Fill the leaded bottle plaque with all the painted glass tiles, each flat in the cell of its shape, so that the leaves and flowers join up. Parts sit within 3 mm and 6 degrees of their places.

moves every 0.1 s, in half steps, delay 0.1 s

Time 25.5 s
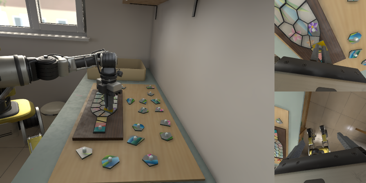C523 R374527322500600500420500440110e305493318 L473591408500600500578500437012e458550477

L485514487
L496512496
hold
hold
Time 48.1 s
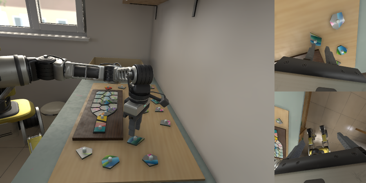C523 R374527322500600500420500440110e305493318 L506591367496600501456499410033e477557428

L555508433499492493500
L536518459499496493500
L520524480499498496500
L509524492
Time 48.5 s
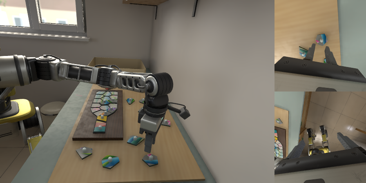C523 R374527322500600500420500440110e305493318 L518593352499600500462500407033e474554406

L504516499
hold
hold
hold
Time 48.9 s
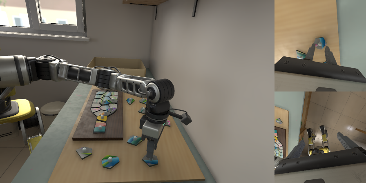C523 R374527322500600500420500440110e305493318 L519596351500600500462500407033e474555406

L501516501
L503528503
L504530501
L500522500
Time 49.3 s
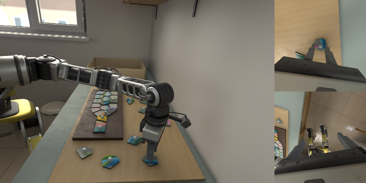C523 R374527322500600500420500440110e305493318 L519601352500600500462500407033e474557407

L499514499
L500508500499500499467
hold
hold
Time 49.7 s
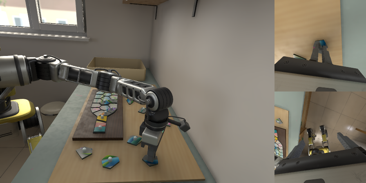C523 R374527322500600500420500440110e305493318 L519603351500600500462500407012e474558407

hold
L500498500
L500484500
L499466501500498500500
L490454513500490500500
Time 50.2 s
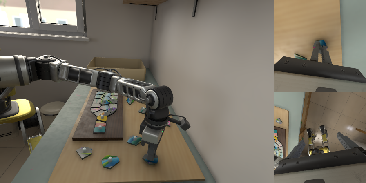C523 R374527322500600500420500440110e305493318 L519600352500600500463500407012e474557407

L481456529500480500500
L467466555499466501500
L451476576500452503500
L437486595501438501500
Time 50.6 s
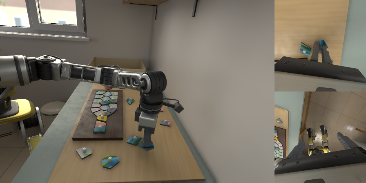C523 R374528322500600500420500440110e305493318 L514592360501600499481499402012e476556416

L428496609501428501500
L422500618500424503500
L421500619500422503500
L421500619500422503500
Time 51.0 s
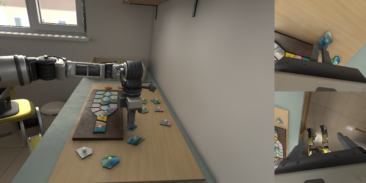C523 R374527322500600500420500440110e305493318 L496591386501600500540499408012e473557452

L421500619500422503500
L421500619500422503500
L421500616500422503500e402452620
L425500612500424503500e391462606
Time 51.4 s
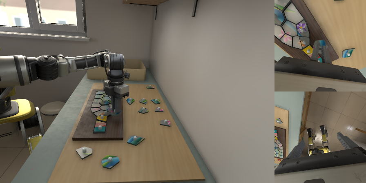C523 R374527322500600500420500440110e305493318 L479591411501600500583499445012e456547479

L431500604500430503500
L447506580500446503500
L464510552500466503500
L483512525500482500500
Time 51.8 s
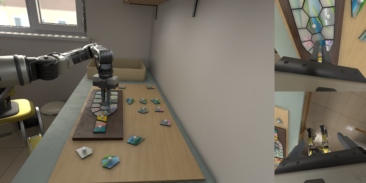C523 R374527322500600500420500440110e305493318 L468592428500600500598500479012e438542492

L494512508
L500508503
hold
hold
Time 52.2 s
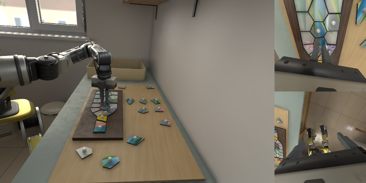C523 R374527322500600500420500440110e305493318 L466594430500600500599500484012e433541494

L500514500
L501526501
L501526501
L500518500
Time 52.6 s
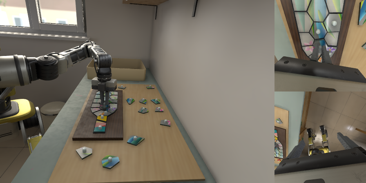C523 R374527322500600500420500440110e305493318 L466598430500600500599500484012e433540494

L500512500
L500506500500500500510
hold
L500502500
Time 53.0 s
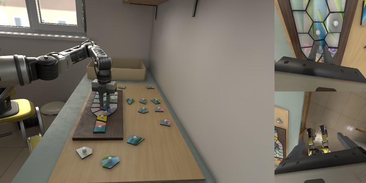C523 R374527322500600500420500440110e305493317 L466599430500600500599500484022e433540494

hold
L500498500
L500486500
L503474500
L516468496499496501500
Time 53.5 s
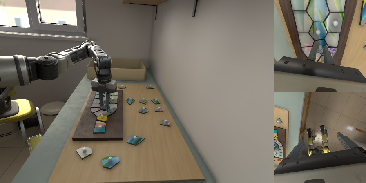C523 R374527322500600500420500440110e305493317 L466597430500600500599500484022e433540494

L536470488496492501511e526510489
L567476477493486501500e547518479
L597482467487482501500
L619490459484478501500
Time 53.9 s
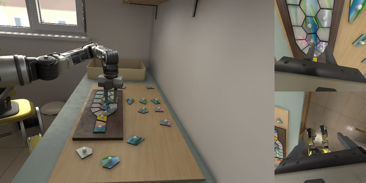C523 R374527322500600500420500440110e305493317 L480591426499600494600500494033e442543490

L629496458483474500500
L633500456484472498500
L635500455483472497500
L635500455483474494500
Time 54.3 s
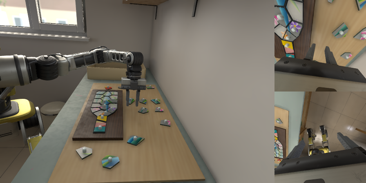C523 R374527322500600500420500440110e305493317 L508590416501598482599501514033e457547477

L635500458483474494500
L626500461486474494500
L614500465486476494500
L582508476490482496500
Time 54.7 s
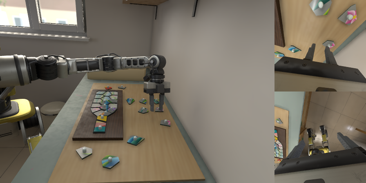C523 R374527322500600500420500440110e305493317 L535590408508595471595501531033e470554460

L551518487496490496500
L526524495499496496500
L509524497
L501514501
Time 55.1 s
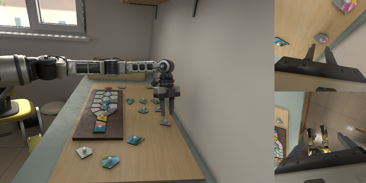C523 R374527322500600500420500440110e305493317 L541594406511595470594501535033e472556454

hold
L500500500
hold
L500502500
L499514501
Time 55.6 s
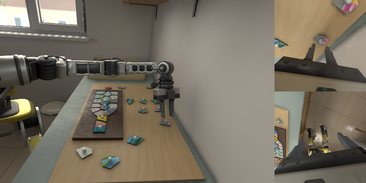C523 R374527322500600500420500440110e305493317 L542596406511595470593500536033e472556455

L500526503
L500528503
L500522500
L499514499
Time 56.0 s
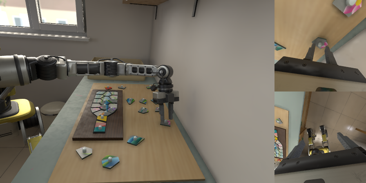C523 R374527322500600500420500440110e305493317 L541600407511595470593500536033e471557456

L500508500500500500467
hold
hold
hold
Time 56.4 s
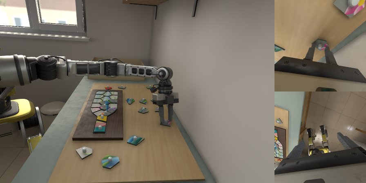C523 R374527322500600500420500440110e305493317 L541602407511595470593500536033e471557456

hold
hold
L500498500
L500482500
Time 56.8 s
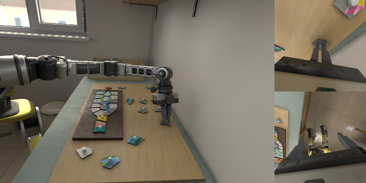C523 R374527322500600500420500440110e305493317 L541602407511595470593500536011e471557456

L497464500
L484456504500506500500
L466458511500514500500
L436464520500526500500
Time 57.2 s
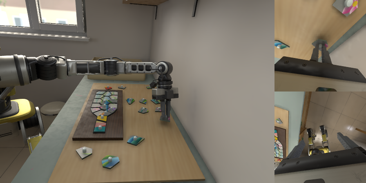C523 R374527322500600500420500440110e305493317 L538594408510595469595500531011e470555459

L403476530500538500500
L382488537499548501500e442466593
L372496541499552501500
L368500542500554503500
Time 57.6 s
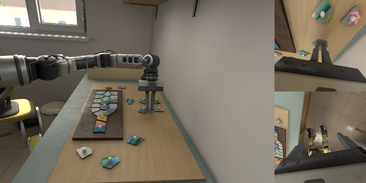C523 R374528322500600500420500440110e305493317 L518590414502595468600499504011e462550472

L365500542500554503500
L367500541500554503500e424478560
L368500542499554501500e423490553
L368500542499554501500
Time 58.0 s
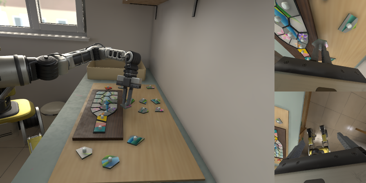C523 R374527322500600500420500440110e305493318 L486590423488595470592499461011e441543490

L368500542500554503500
L376500539501552501500
L389502535501546501500e428506529
L419506526499534501500
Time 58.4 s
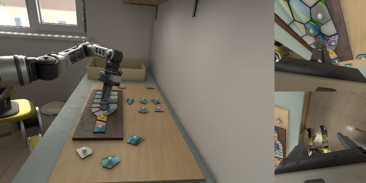C523 R374527322500600500420500440110e305493318 L463590431479595476574500433011e428541496

L452510516499520501500
L477512508501510501500
L493512504
L500508500
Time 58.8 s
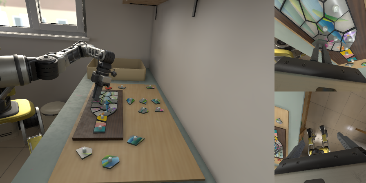C523 R374527322500600500420500440110e305493317 L453592434475595479565500424011e419543499

hold
hold
hold
L500514500
L500526500
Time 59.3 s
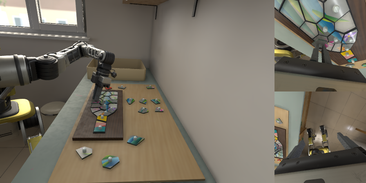C523 R374527322500600500420500440110e305493317 L453593434475595479565500424011e419543499

L500526500
L501518501
L500510500
L500506500500500500511
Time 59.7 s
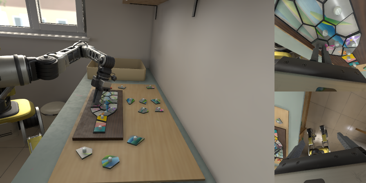C523 R374527322500600500420500440110e305493317 L454598434475595479565500424011e419543499

hold
hold
hold
L500498500
L500486500
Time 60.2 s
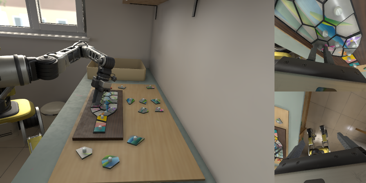C523 R374527322500600500420500440110e305493317 L454599434475595479565500424022e419543499

L500474497
L502470484501510499500e521504496
L503472463503524494511e553508485
L505476431506548489500e601506463
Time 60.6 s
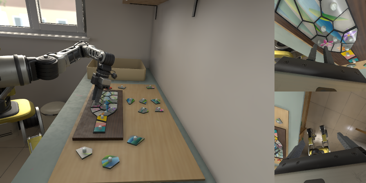C523 R374528322500600500420500440110e305493318 L454593430476595482558500419033e424543498

L508482403507568485500
L511494386506580483500
L513500379503584480500
L513502370499588479500
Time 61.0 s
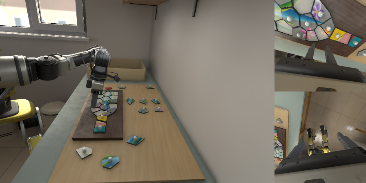C523 R374527322500600500420500440110e305493318 L457590407483599499506500400033e457548478

L514502363495590477500
L514504360492592477500
L516502359488594479500e549532349
L514500366486590483500
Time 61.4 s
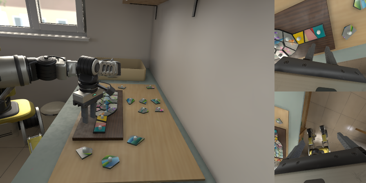C523 R374527322500600500420500440110e305493318 L460591377499600500441500419033e475558445

L511498377485582484500
L508508408486562489500
L506518441489540494500
L505524470494520497500
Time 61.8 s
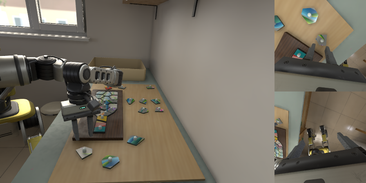C523 R374528322500600500420500440110e305493318 L462592357505599490411500454033e477561429

L502524490
L500516497
hold
L500502500
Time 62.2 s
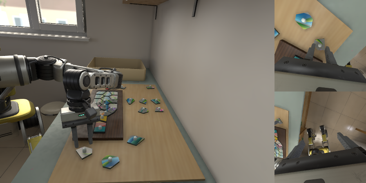C523 R374527322500600500420500440110e305493317 L462596356506599489410500457033e477563428

hold
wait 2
L501514501
L501528501
L500528500
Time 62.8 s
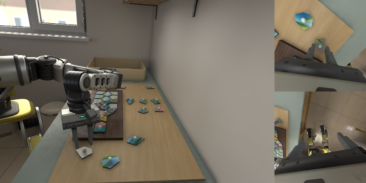C523 R374527322500600500420500440110e305493317 L463599356505599489410500457033e476564429

L500522500
L500514500
L500508500499500501467
hold
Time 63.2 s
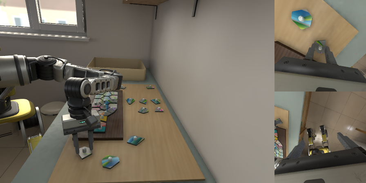C523 R374527322500600500420500440110e305493317 L463602356505599489410500457029e476565430

hold
hold
L500498500
L500482500
L501464501
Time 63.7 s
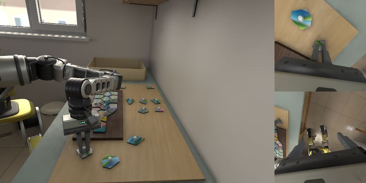C523 R374527322500600500420500440110e305493317 L463602356505599489410499457012e476565430

L503456511500490500500
L505458526501476499500
L509466552500454500500
L515476575500434500500
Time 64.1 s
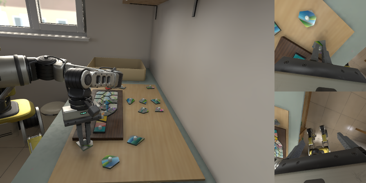C523 R374527322500600500420500440110e305493317 L463594359506599489414500449012e477562431

L519488594501418501500
L520496601501410501500
L520500603501408501500
L518500605501408501500
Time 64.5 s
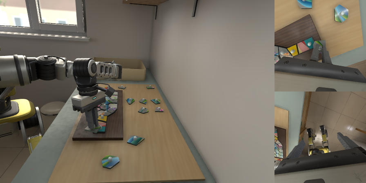C523 R374527322500600500420500440110e305493317 L467591377511599494455499411012e474558448

L518500605501408501500
L517500603501408499500
L519500602501410499500e441468586
L519500602501410501500
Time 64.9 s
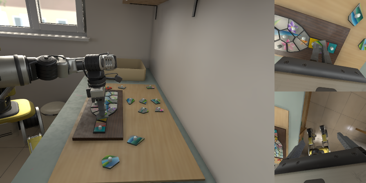C523 R374527322500600500420500440110e305493317 L471591403512599503530500405012e460549474

L518500605500408500500
L517500603500408500500
L517498595500414500500e429476553
L516500585501424501500e442484537
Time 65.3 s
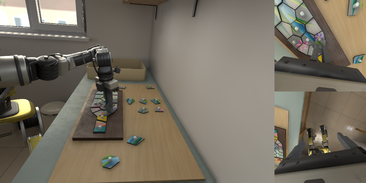C523 R374527322500600500420500440110e305493318 L474591425507599510583500445012e444542488

L511506562501446501500e457490525
L507512538501466499500
L503512517501484499500
L500510506
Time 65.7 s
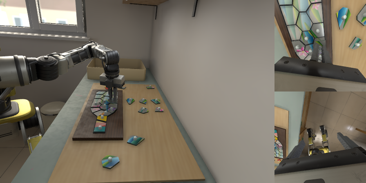C523 R374527322500600500420500440110e305493318 L476592437503599512598500478012e437541492

L500506500
hold
hold
L501514499
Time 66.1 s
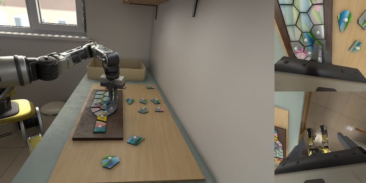C523 R374527322500600500420500440110e305493318 L476593437503599512598500479012e437541492

L499526499
L499526499
L500518500
L500512500
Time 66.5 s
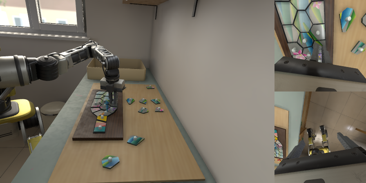C523 R374527322500600500420500440110e305493318 L476598437503599512598500479012e437540492

L500506500500500500511
hold
L500500500
L500488500
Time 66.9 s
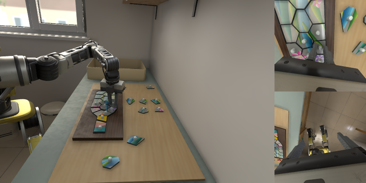C523 R374527322500600500420500440110e305493318 L476599437503599512598500479023e437540492

L501474501
L508468511500506500500
L519470529503512500511
L539476554506524497500e480502511
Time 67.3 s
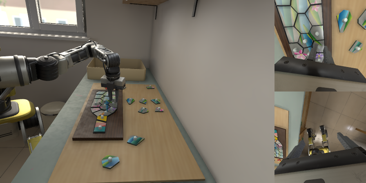C523 R374527322500600500420500440110e305493318 L477594438503599512597500476027e437540492

L556482577509536497500
L567490591510544496500
L572496600510546493500
L574500604510548493500e474502511
